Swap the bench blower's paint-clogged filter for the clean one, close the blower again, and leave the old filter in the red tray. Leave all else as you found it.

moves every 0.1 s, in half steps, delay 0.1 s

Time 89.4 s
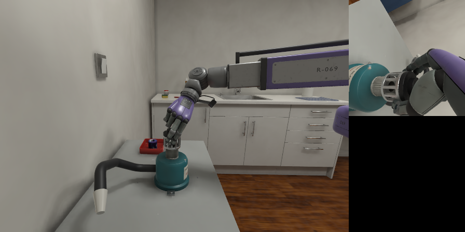C514 R497550382455589507486500401051t515513622i524580623m506579623r492528564l483531556e545501398

R501518501
hold
hold
hold
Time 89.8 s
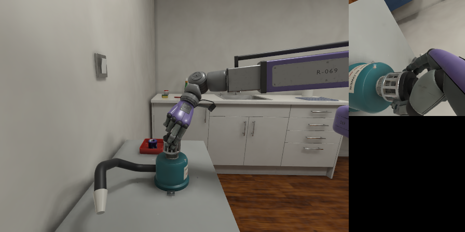C514 R497553382455589507486501401051t515513622i524580623m506579623r492528564l483531556e544504398

R501512501
R501526501
R501532501
R503524500
R503512500
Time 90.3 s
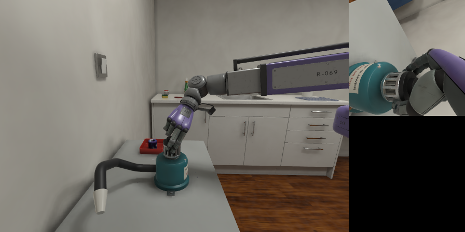C514 R497558382455589507486501401051t515513622i524580623m506579623r492528564l483531556e544507398

hold
hold
Rt500510499i500496500m500495499
Rt500499500i499500500m500501500r500500501
Ri500501500r500500501
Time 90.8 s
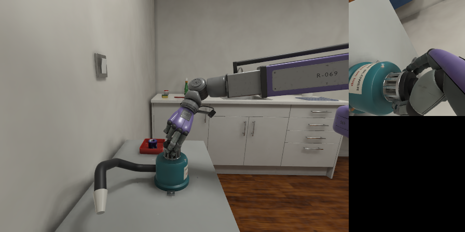C514 R498559382455589507486501401052t515513622i524580623m506579623r492528564l483531556e544509398

Rr500500499
Rt500499500i500501500m500501500r500500499
R500496500i500501500m500501500
R500482500t500495500i500505500m500505500r500500501
R501462501t500492499i500508500m500509500r499501505l499501504
R501436501499500499500t500494500r499501505l499500506
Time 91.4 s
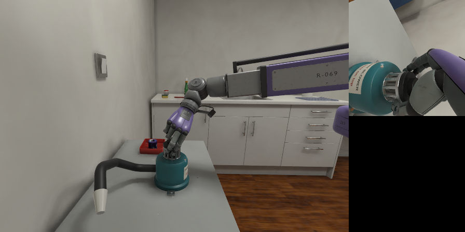C514 R497558382455589507486501401057t515510622i524583623m506582623r493528565l483531557e544508398

R503420508498500496500t500498500r499503507l499500510
R508434538498498487500r500502507l500500506
R516460573501496479500r500502506l500501508
R521494600499494475500l500500504
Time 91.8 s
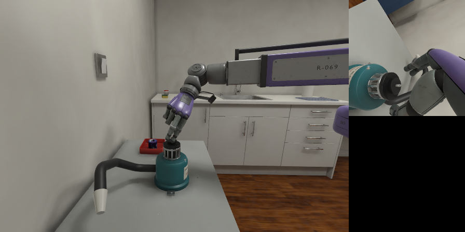C514 R498545384458590506486501401070t515505622i524590623m506590623r492530573l482531565e543497401

R524520608499496475500r500501503l500501504
R524542608501496473500
R524556603502496472500
R519574587502494472500
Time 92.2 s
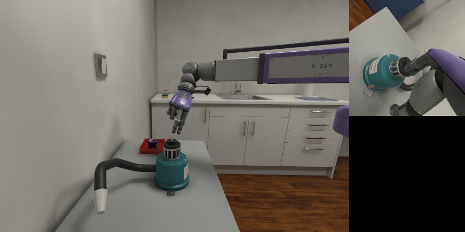C514 R504549406476597505490503401070t515505622i524590623m506590623r492532578l482532570e536499422

R515588569502494472500
R508596546501496473500
R505594530501496476500
R503576514501498484500
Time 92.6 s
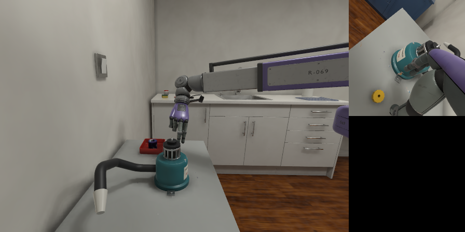C514 R506567419494600505494504400070t515505622i524590623m506590623r492532578l482533570e528514432

R502550504501498490500
R500524500
hold
hold
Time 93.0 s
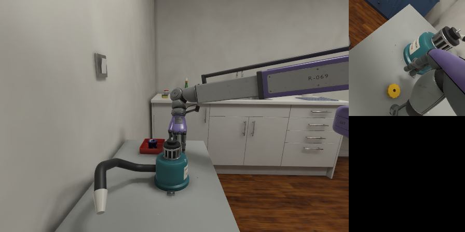C514 R507576420500600505496505400070t515505622i524590623m506590623r492532578l482533570e525520433

hold
hold
R503508500t500502500i500499500m500498500
R503522500t500505500i500496500m500495500
R503538503t500509500i500493500m500492500
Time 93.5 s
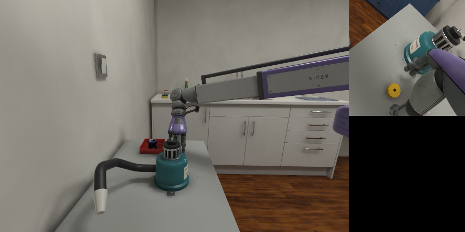C514 R507577420500600505496505400069t515505622i524590623m506590623r492532578l482533570e525520433

R501544501t500511500i500490500m500490500
R501538501i500489500m500489500
R501528501t500506500i500494500m500495500
R501514501t500504500i500495500m500495500
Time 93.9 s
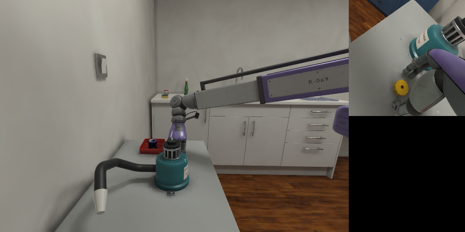C514 R507585420500600505496505400048t515516622i524579623m506579623r492532578l482533570e525527433

Rt500504500i500497500m500497500
Rt500498499i500497500m500496499r500499499
Rt501505498i500493499m500492498r500499496l501499497
Rt501514496i499490499m500490497l501499496
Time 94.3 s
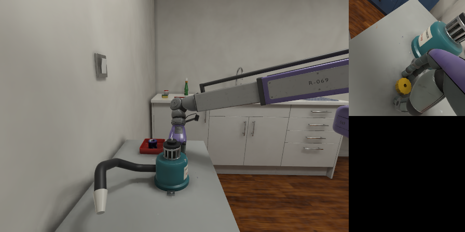C514 R507587420500600505496505400039t515520622i524574623m506574623r492532578l482533570e525529434

Rt501512497i499491499m500491498r500499496l502499496
Rt499497501i500502500m500502501r499501502l500501503
Rt499497502i500503501m500503502
Rt500505500i500499500m500500501r499500500l500500502
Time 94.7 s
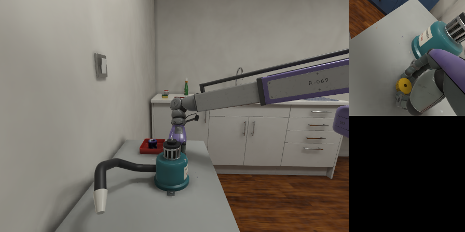C514 R507587420500600505496505400025t516526620i523567622m506567621r492531575l483531566e525529434

Rt501515496i500494499m500494498r500499496l501499496
Rt502518495i499491498m500491497l502499496
Rt500499501i500501500m500501500r500500501l500501503
Rt500504500i500498500m500498500r500500501l500501503
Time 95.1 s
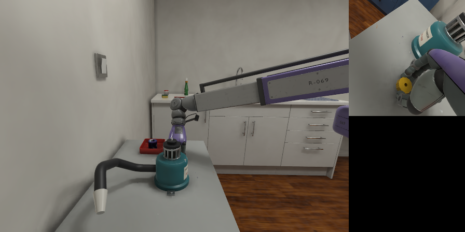C514 R507587420500600505496505400023t516529620i523568622m506567622r491531575l483531566e525529434

Rt501512497i500494499m500494499r500499497l500500499
Rt501516495i499492499m500492498r500499496l501499496
R503490500t501516494i499491498m500491497r500499496
R503474500500498500500t501516495r500499496l502500496
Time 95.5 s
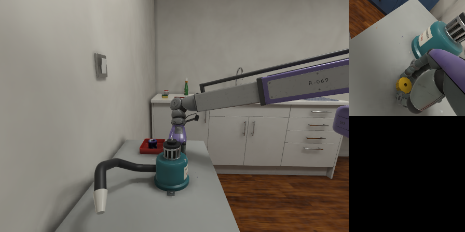C514 R507587420500600505496505400022t516530621i524568623m506567622r491530574l482531566e525529434

R500452497500494500500i499491498m500491497r500499496l502500496
R500430492500486500500r500499496l501500496
R497416483500480500500r500499496l500500497
R494410469500476500500
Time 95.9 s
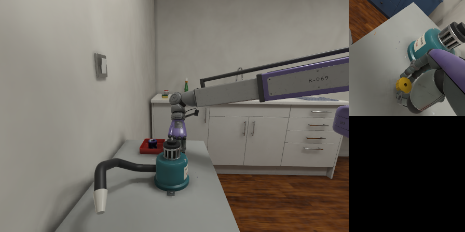C514 R507579420500600505500505400022t516530621i524567623m506567622r491529570l484531561e524522433

R489410454500474500500r500500496l500500498
R487414441500474500500r500500496l500500498
R484420430500474500500
R481428421500476500500r500500497
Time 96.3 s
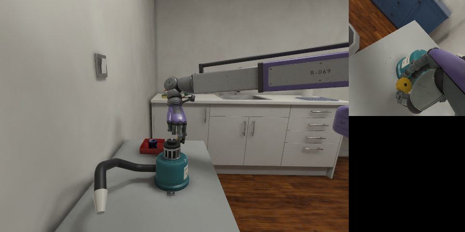C514 R504559410499600505519506402022t516530621i524567623m506567622r492528566l483531557e518504421

R478434416499476499500
R478436413499476499500
R479444414499478499500
R481456418500478500500
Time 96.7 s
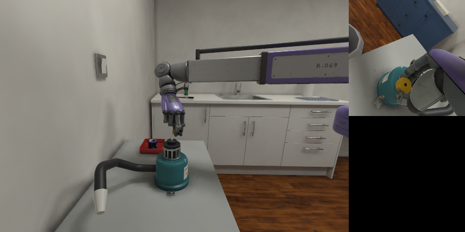C514 R500547393498600505535506406022t516530621i524567623m506567622r492528565l483531557e510493406

R486476437499480501500
R493500463499484501500
R500512486497490500500
hold
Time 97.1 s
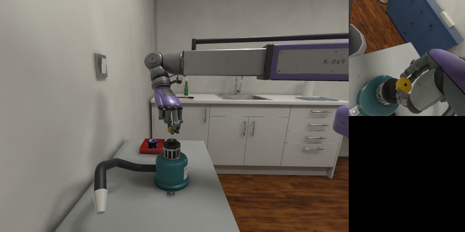C514 R497543382497600505546506412022t516530621i524567623m506567622r492528565l483531557e506492397

R501502501
R501498501500500500500
hold
R501498501
R502504504
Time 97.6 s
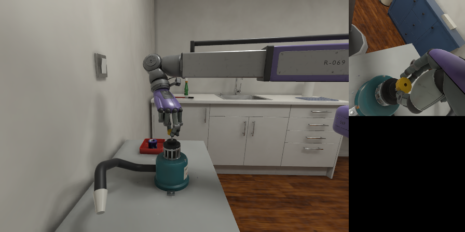C514 R497544382498600504547505412022t516530621i524567623m506567622r492528565l483531557e506493397

R502510504
R502512504
R501512501500496500500
R501508501500492500500
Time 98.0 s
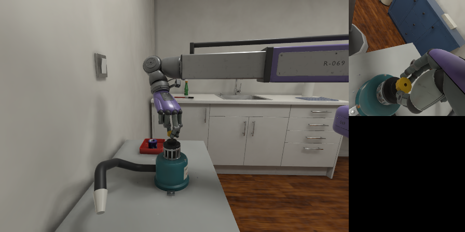C514 R497546383498600504547505412022t516530621i524567623m506567622r492528565l483531557e506494397

R503506500500486500500
R503504500500486500500t502516494r500501498
R503504500500488500500
hold
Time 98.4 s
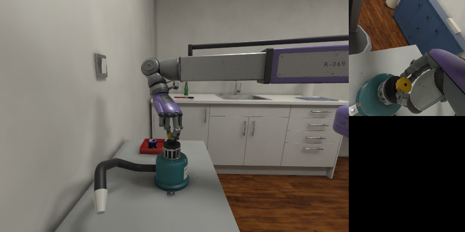C514 R497548383497600504555505416022t516530621i524567623m506567622r492529565l483531556e504496396

hold
hold
R503500503501544501500t502520493i498490498m500490497
R503500503501592501500t502521492i498489498m500490496
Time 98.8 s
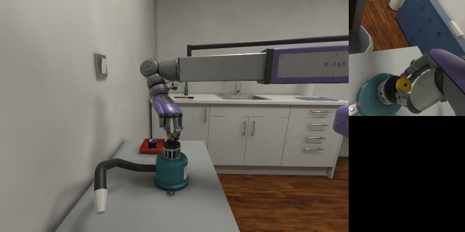C514 R497548382498600504555505417022t516530621i524567623m506566622r492529564l483531556e505496397

R503500503501622501500
R503500503500626500500m499489496
R504500501499626501500
R504500501500626503500
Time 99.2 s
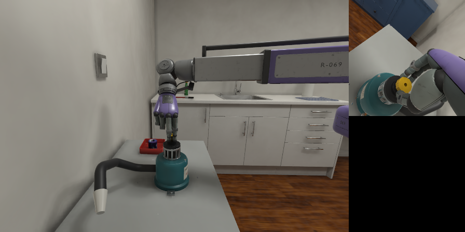C514 R497548383501600506491506401022t516530621i524567623m506567622r492529564l483531556e519496401

R503500500501624501500
R503500500501624501500
R503500500501626501500
R503500500503624503500
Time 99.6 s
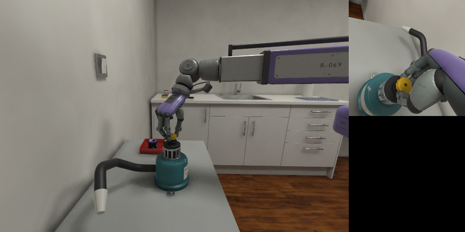C514 R497548383506600502414506449021t516530621i524567623m505566622r492529564l483531556e542496390

R503500500503624503500
R503500500501626501500
R503500500501626501500
R503500500501626501500
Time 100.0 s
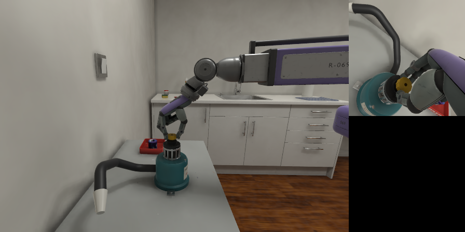C514 R497548382506600498402506518021t516530621i524567623m505566622r492529564l483531556e547495378

R501500499503626500500
R501500499503626500500
R500500500503624500500
R500500500501624499500
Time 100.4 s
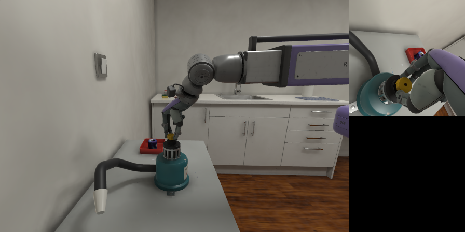C514 R497548382503600495448506585021t516530621i524567623m505566622r492529564l483531556e539496363

R500500500501624499500
R500500500500626497500
R500500500499626499500
R501500501499616499500
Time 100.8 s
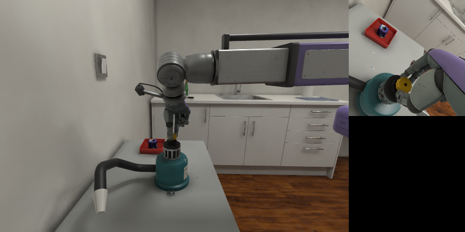C514 R497548382497600495538506592021t516530621i524567623m505566622r492529564l483531556e514496359

R501500501500578497500
R501500501500536497500
hold
hold
